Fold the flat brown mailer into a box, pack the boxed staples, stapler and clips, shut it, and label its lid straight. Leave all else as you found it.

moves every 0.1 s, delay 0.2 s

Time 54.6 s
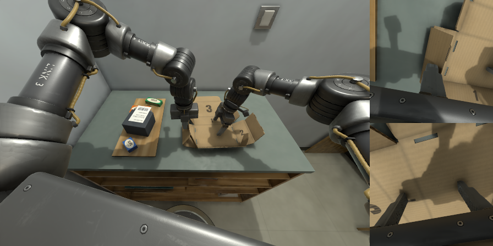C549 R543631356478598500503500400095e594547310 L502613341505600500600495504000e443517339 E514549

L539499503500500490500
L541508503500500491500
L537512503500500493500
L517499502500500497500
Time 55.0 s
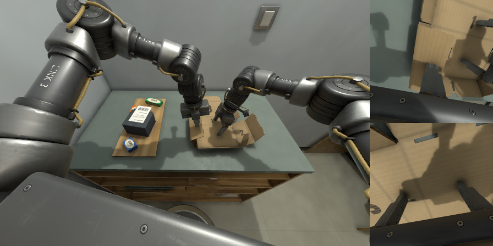C549 R543631356478598500503500400095e595547309 L517611342519598501598481504000e446519340 E514549

L496481502500500502500
L484468501500500504500
R500512499 L483469501500500504500e491472490
L489481501499500503500
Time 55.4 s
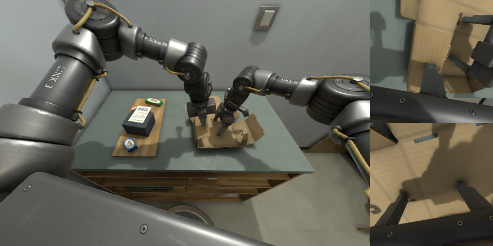C549 R543631356478598500503500400095e595547309 L520605342520598501598480503000e448517339 E514549

L496494502
hold
hold
hold
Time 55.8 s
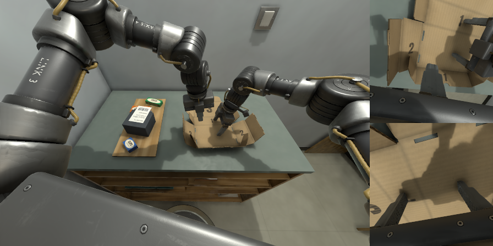C549 R543631356478598500503500400095e594547310 L518601342518598501598482504000e447512337 E514549

hold
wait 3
L496501513500481502540
R500511499 L491501524499462504540
R500505499 L490501529498454505540
